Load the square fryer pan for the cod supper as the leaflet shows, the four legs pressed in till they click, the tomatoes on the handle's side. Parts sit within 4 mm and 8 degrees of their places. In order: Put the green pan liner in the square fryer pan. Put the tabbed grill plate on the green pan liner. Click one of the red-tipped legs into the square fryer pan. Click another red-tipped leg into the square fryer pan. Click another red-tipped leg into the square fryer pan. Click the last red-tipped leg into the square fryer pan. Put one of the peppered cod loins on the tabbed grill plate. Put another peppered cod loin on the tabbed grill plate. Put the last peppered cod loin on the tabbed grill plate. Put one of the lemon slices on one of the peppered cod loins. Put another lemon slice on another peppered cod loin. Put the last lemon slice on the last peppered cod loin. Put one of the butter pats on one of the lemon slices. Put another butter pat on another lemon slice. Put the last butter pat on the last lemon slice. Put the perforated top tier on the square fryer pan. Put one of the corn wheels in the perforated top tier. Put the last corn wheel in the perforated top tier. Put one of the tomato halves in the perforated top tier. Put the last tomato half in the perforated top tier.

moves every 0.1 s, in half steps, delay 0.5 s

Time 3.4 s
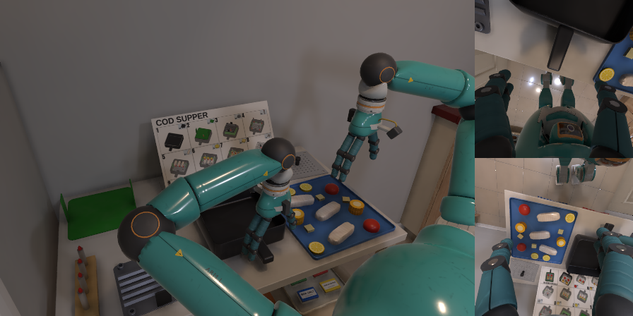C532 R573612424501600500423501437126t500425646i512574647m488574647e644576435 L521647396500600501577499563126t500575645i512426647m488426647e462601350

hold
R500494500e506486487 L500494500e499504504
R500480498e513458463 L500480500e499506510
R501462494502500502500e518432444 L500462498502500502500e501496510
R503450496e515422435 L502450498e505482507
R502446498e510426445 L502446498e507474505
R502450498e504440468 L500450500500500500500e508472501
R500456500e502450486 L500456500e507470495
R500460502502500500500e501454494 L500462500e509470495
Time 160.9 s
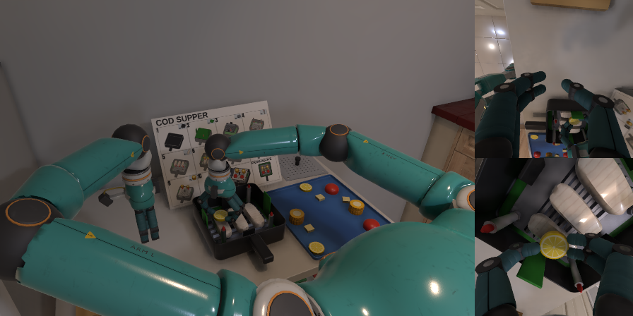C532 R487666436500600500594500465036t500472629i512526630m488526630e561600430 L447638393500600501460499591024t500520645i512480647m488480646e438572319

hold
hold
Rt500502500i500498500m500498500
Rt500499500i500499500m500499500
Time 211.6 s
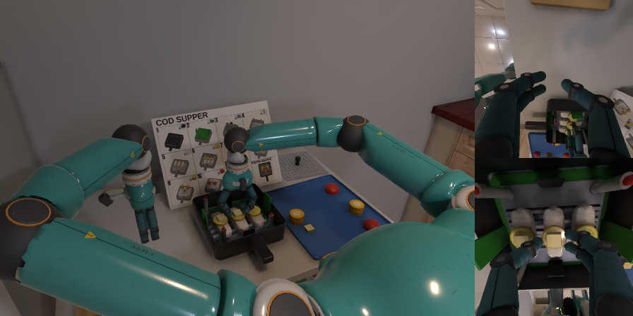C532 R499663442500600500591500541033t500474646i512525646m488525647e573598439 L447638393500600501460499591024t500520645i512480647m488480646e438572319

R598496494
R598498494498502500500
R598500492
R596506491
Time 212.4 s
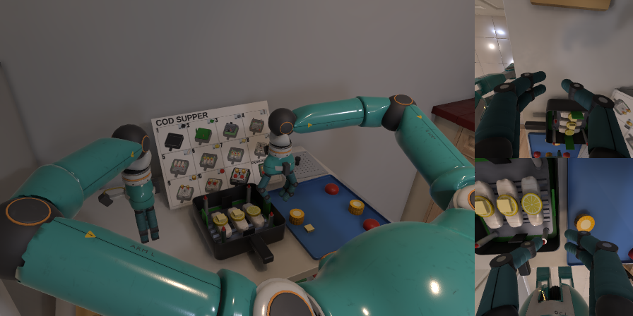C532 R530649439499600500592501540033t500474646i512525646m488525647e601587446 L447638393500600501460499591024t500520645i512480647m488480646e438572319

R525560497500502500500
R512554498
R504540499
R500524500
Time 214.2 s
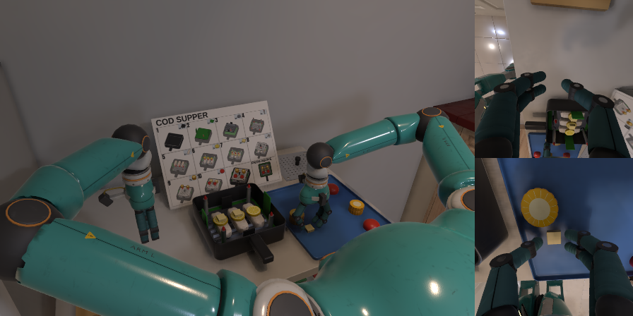C532 R554673437500600499592500538034t500474646i512525646m488525647e625596448 L447638393500600501460499591024t500520645i512480647m488480646e438572319

Rt500505500i500496500m500495500
Rt500505500i500496500m500495500
Rt500505500i500496500m500495500
Rt500505500i500496500m500495500
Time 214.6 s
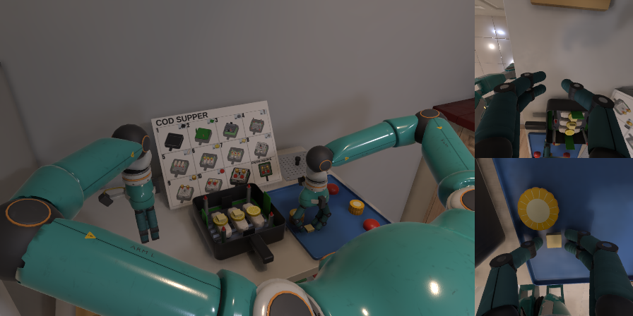C532 R554675437500600500592500538033t500474646i512525646m488525647e625597449 L447638393500600501460499591024t500520645i512480647m488480646e438572319

Rt500502499i500499500m500498499
Rt500505498i500497499m500496498
Rt500508496i500495498m500494497
Rt500509497i500494498m500493498
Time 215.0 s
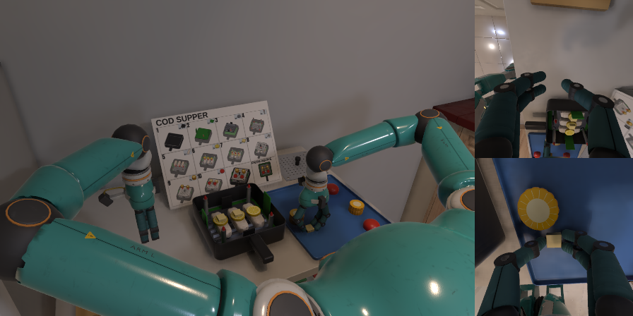C532 R554675437500600499592500538022t500480646i512520646m488519647e625597449 L447638393500600501460499591024t500520645i512480647m488480646e438572319

R500498500t500509497i500494498m500493498
R500480500
R500458500e505472495
R498428502e505456491
R492408503
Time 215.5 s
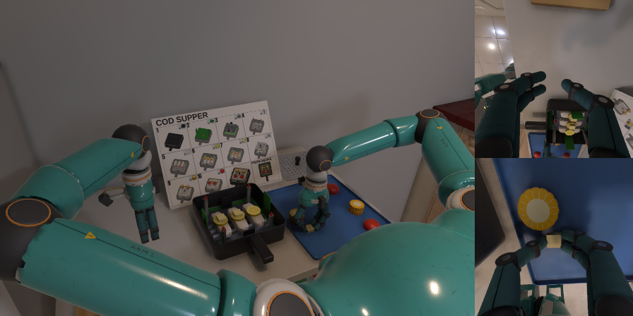C532 R554675437500600499592500538020t500481645i512519646m488518646e625597449 L447638393500600501460499591024t500520645i512480647m488480646e438572319

R473410506500508500500
R456428508500522498500
R446450511500538498500
R441472514500552500500
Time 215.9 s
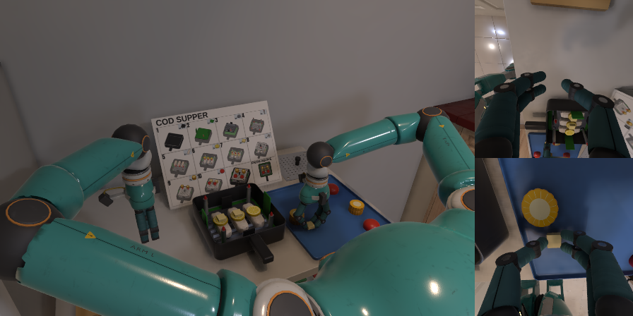C532 R554672437500600499592500538019t500482645i512518646m488518646e626595448 L447638393500600501460499591024t500520645i512480647m488480646e438572319

R441486514500558500500
R440494514500560500500
R438500513500560502500e440490494
R437502515500558502500e443492492
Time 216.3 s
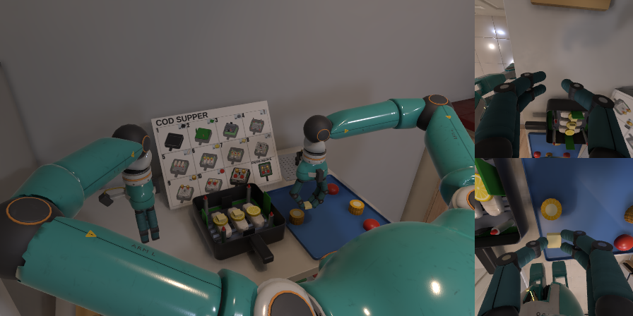C532 R549651438500600500595500531019t500482645i512518646m488518646e622586447 L447638393500600501460499591024t500520645i512480647m488480646e438572319

R439500516502558500500
R440502514502558500500
R444512512502558500500
R450524511500556500500
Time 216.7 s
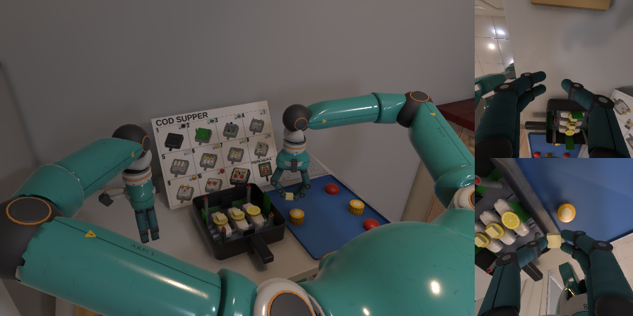C532 R535647441500600499599500488019t500482645i512518646m488518646e609584447 L447638393500600501460499591024t500520645i512480647m488480646e438572319

R460538509500556502500
R473548504502554502500
R486544502502544500500
R494530501500530500500
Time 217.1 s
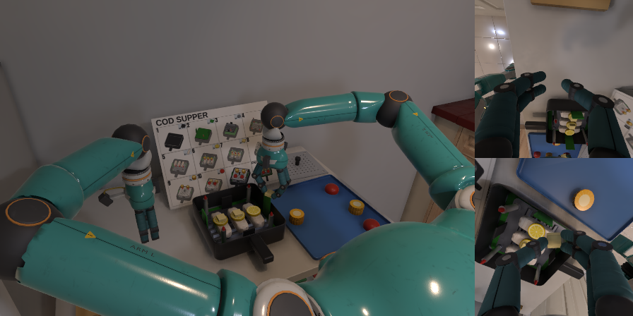C532 R522648445500600499584500446019t500482645i512518646m488518646e596584444 L447638393500600501460499591024t500520645i512480647m488480646e438572319

R500514500500514502500
hold
hold
R500500500
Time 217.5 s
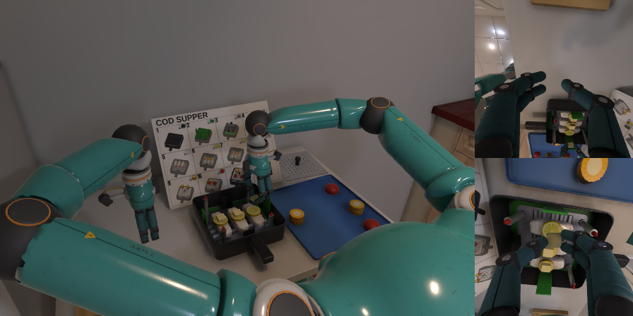C532 R513655447500600499554500416019t500482645i512518646m488518646e586587443 L447638393500600501460499591024t500520645i512480647m488480646e438572319

hold
hold
R501512504
R501522506500498498500
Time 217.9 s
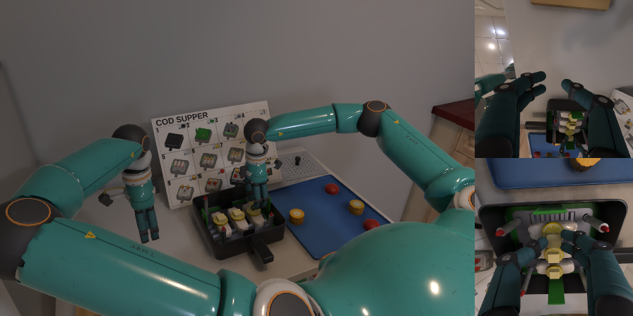C532 R512659447499600500542500409019t500482645i512518646m488518646e586589443 L447638393500600501460499591024t500520645i512480647m488480646e438572319

R499524504
R500520502500498500500
R500512500
hold
hold
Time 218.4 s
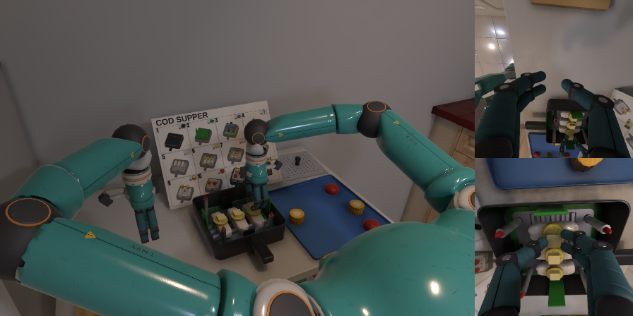C532 R512660447499600500542500409019t500482645i512518646m488518646e586590443 L447638393500600501460499591024t500520645i512480647m488480646e438572319

Rt500506498i500495498m500495498
Rt500502500i500498500m500498500
Rt500499500i500501500m500501500
Rt500498500i500502500m500502500
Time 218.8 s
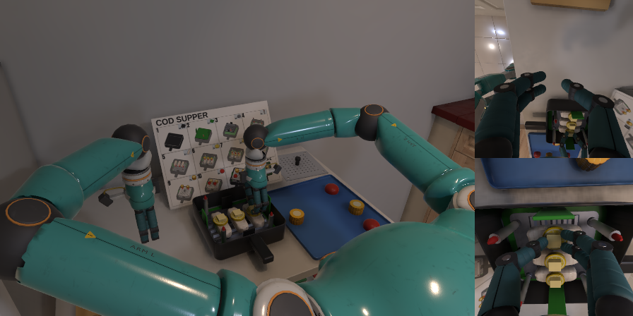C532 R512664448500600500543500410019t500482645i512518646m488518646e585592443 L447638393500600501460499591024t500520645i512480647m488480646e438572319

Rt500497500i500504500m500504500
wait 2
Ri500502500m500503500
R500498500i500502500
R500482500
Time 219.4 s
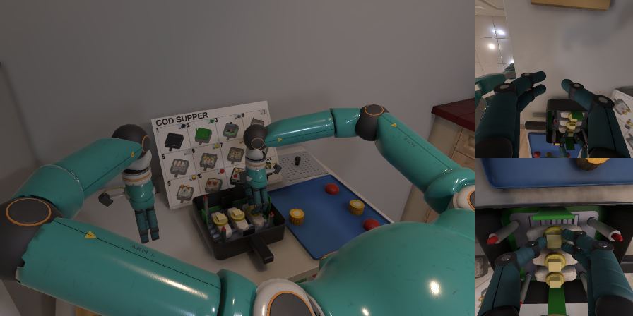C532 R512664448500600500543500410022t500480646i512520646m488519646e585592443 L447638393500600501460499591024t500520645i512480647m488480646e438572319

R502460500t500499499
R509434509i500499500
R523422521t500499500
R547442541
R566476560
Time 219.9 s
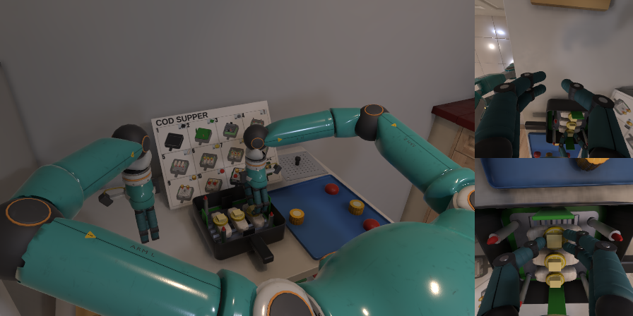C532 R512664448500600499543500410027t500478646i512523646m488522646e585592443 L447638393500600501460499591024t500520645i512480647m488480646e438572319

R575494569t500499500
R577498571498498500500e565498511
R577500569
R577500569
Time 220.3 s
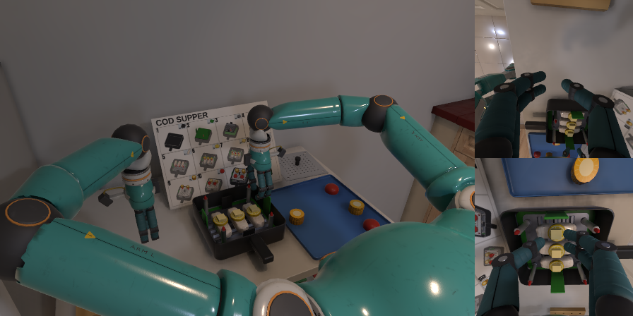C532 R516650451499600500543500410028t500477645i512522646m488523646e589586443 L447638393500600501460499591024t500520645i512480647m488480646e438572319

R577502569
R577500569
R577500569500498500500
R575500569
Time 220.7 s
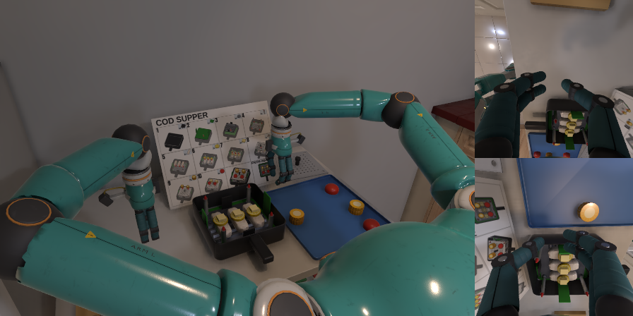C532 R530648464499600499544499410029t500476645i512522646m488523646e603585446 L447638393500600501460499591024t500520645i512480647m488480646e438572319

R577500569
R577500571
R577500569
R575502569500498498500
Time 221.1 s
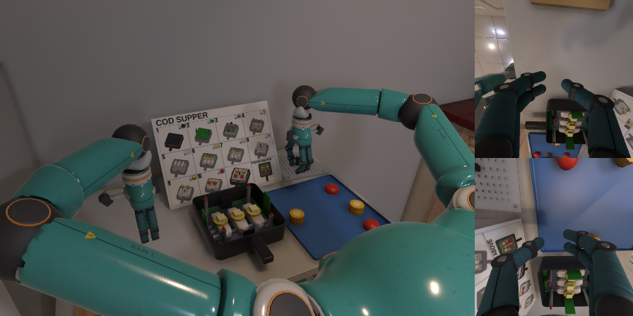C532 R550648481499600499544499410029t500476645i512522646m488523646e615586447 L447638393500600501460499591024t500520645i512480647m488480646e438572319

R566516560
R556532550
R534550531e499520504
R514562514502498500500
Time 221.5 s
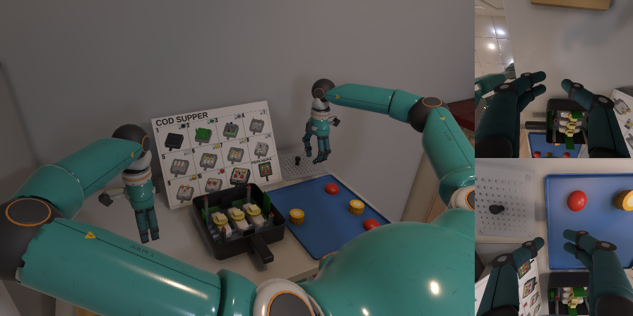C532 R567648497499600498545499411029t500476645i512522646m488523646e622589447 L447638393500600501460499591024t500520645i512480647m488480646e438572319

R503554505
R500532502
R500516500
hold
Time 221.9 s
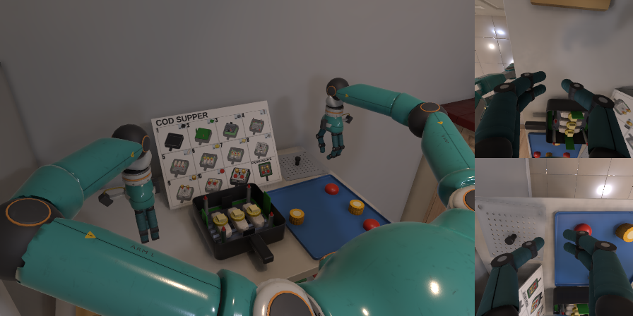C532 R581653509500600498546499411029t500476645i512522646m488523646e623593448 L447638393500600501460499591024t500520645i512480647m488480646e438572319

hold
hold
B504498503
B516495512
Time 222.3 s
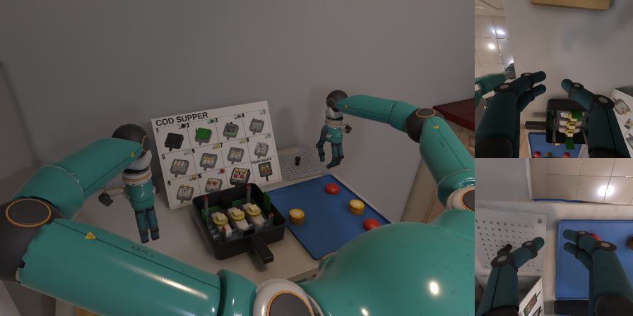C532 R582663510500600499547499412029t500476645i512522646m488523646e623597449 L447638393500600501460499591024t500520645i512480647m488480646e438572319

B531491524
B540488531
B540487531
B531490523
B514495511
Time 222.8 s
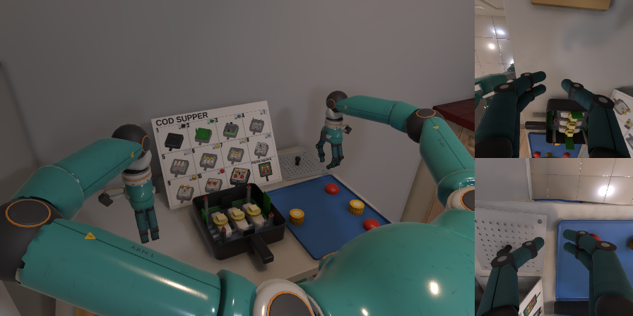C532 R582663510500600499547499412029t500476645i512522646m488523646e623597450 L447638393500600501459499591024t500520645i512480647m488480646e438572319

hold
hold
hold
hold
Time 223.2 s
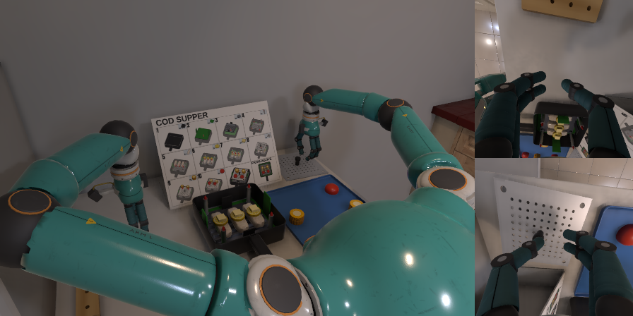C532 R565663525500600499553499415029t500476645i512522646m488523646e609597469 L440638398500600501453499588024t500520645i512480647m488480646e435572324

hold
hold
R500498498
hold
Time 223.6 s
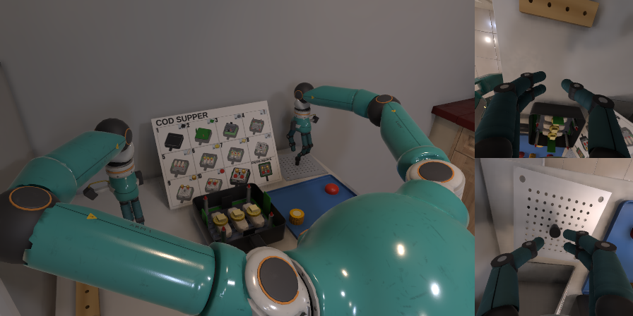C532 R558663530500600499556499417029t500476645i512522646m488523646e606597474 L437638399500600501450499587024t500520645i512480647m488480646e435572325

hold
R504516501t500501500
R506530499502500502500t500505499i500497500m500497500
R506532499t500502500i500499500m500499500
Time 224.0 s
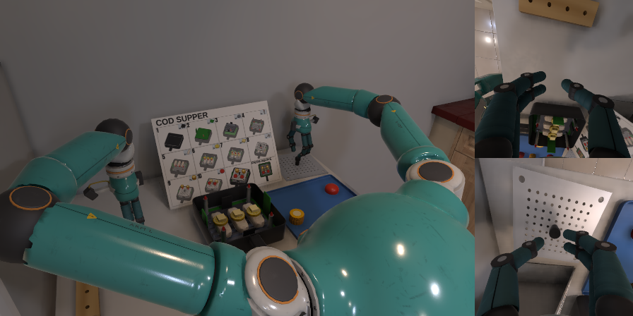C532 R558663530500600499556499417029t500476645i512522646m488523646e606597474 L437638400500600501450499587024t500520645i512480647m488480646e435572325

R502528500t500504499i500497500m500496500
Rt500498500i500501500m500501500
R500506500m500501500
R500500500t500497501
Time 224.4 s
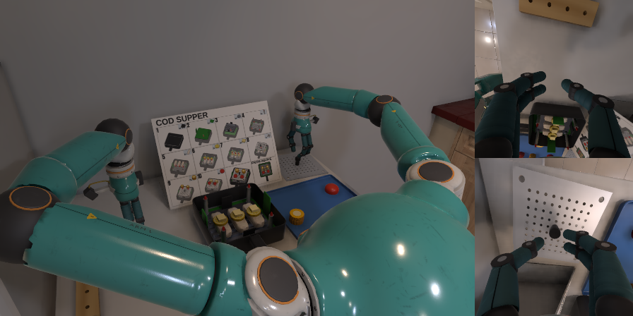C532 R558664530500600499556499417029t500476645i512522646m488523646e606598474 L437638400500600501450499587024t500520645i512480647m488480646e435572325

hold
Rt500503500i500497500m500496500
Rt500505500i500496500
Rt500505500m500496500
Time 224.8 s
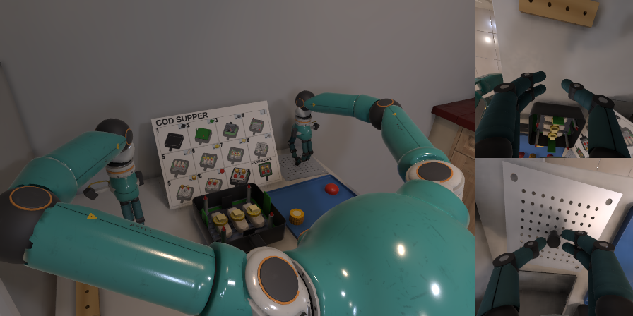C532 R559670530499600500556500417024t500480645i512520646m488520646e607600474 L437638400500600501450499587024t500520645i512480647m488480646e435572325

Rt500505500i500496500m500496500
Rt500505500i500496500m500496500
Rt500499500i500496500m500496500
Rt500498500i500496500m500496500
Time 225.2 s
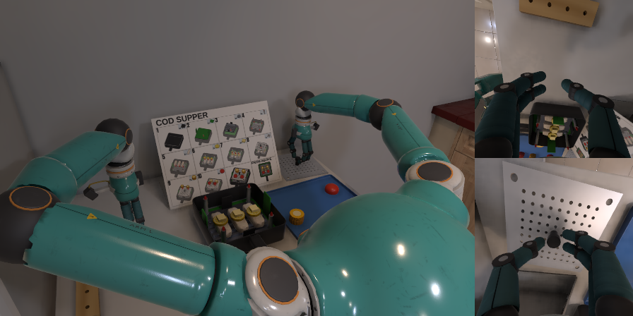C532 R559670530499600500556501417025t500478645i512520646m488520646e607600474 L437638400500600501450499587024t500520645i512480647m488480646e435572325

Ri500499500m500495500
Rt500505498i500498499m500498499
Rt500512496i500494497m500494497
Rt500514495i500492497m500493496
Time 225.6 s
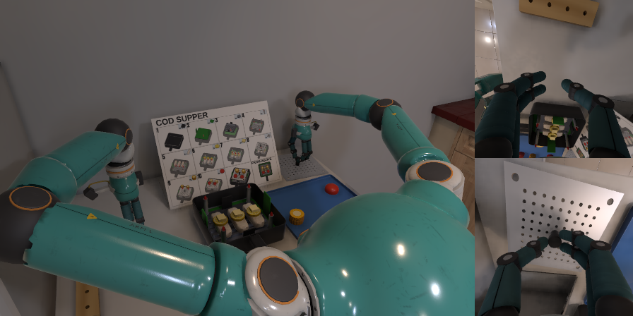C532 R559670530499600500556501417015t500483646i512516646m488516646e607600474 L437638400500600501450499587024t500520645i512480647m488480646e435572325

Rt500512496m500492497
R500496500
R502480500
R504458501t500510496m500491497
R506428499t500511495i500491496m500490496
R507404495t500513494i500489496m500488495
R512400475t500515494m500487495
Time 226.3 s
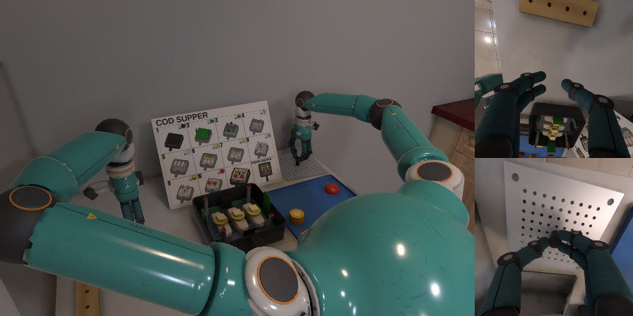C532 R559670530499600500556500417011t500485645i512513646m488513646e607600474 L437638400500600501450499587024t500520645i512480647m488480646e435572325

R517414452i500489496
R522440428
R523466408
R520488398
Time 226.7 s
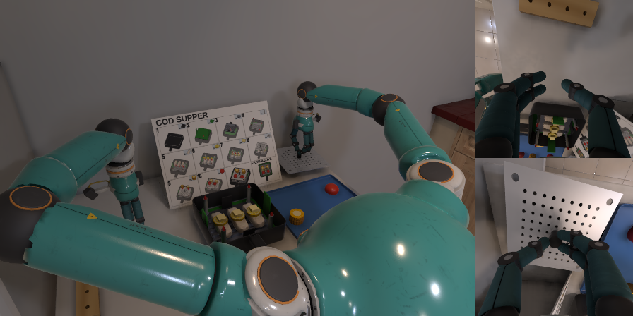C532 R560659530499600500556501417011t500485645i512513646m488514646e608596474 L437638400500600501450499587024t500520645i512480647m488480646e435572325

R514496397e562480472
R501500395
R484500397498498500500
R463500404
